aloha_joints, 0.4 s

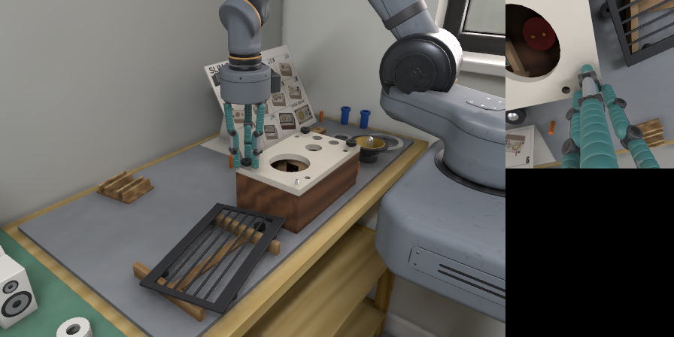R joints 26 -34 28 120 -10 37 147, 515 -27 135, -1 0 -100, -51 86 0, 31. Torso joints 855. Base. Camera 20 584 524, 55 -70 -47, -79 -62 0
[0.454, -0.588, 0.490, 2.096, -0.170, 0.652, 2.573, 0.24, 0.855, 0.000, 0.000, 0.000]

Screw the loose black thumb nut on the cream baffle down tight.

[0.522, -0.686, 0.507, 2.059, -0.182, 0.682, 1.659, 0.24, 0.855, 0.000, 0.000, 0.000]
